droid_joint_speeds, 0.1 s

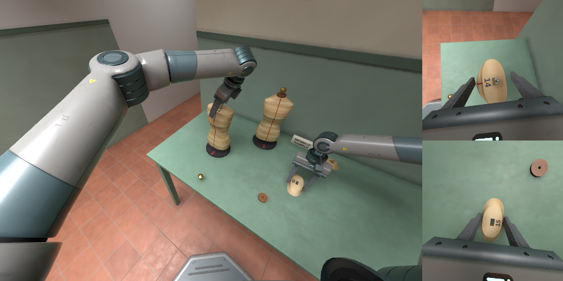R joints 92 73 -122 111 -93 64 -100, 440 -455 17, -12 8 -99, 68 73 -2, 64. L joints 101 -5 -95 70 -105 93 125, 721 -99 290, 42 20 -88, 73 -65 20, 104. Torso joints 699. Base. Camera 136 -11 666, 70 -6 -71, -9 -100 0

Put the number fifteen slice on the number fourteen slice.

[-0.05, -0.16, 0.06, 0.07, -0.03, -0.05, 0.59, 0.51, 0.15, -0.01, 0.09, -0.09, 0.11, 0.10, -0.12, 0.19, 0.000, 0.000, 0.000, 0.00]
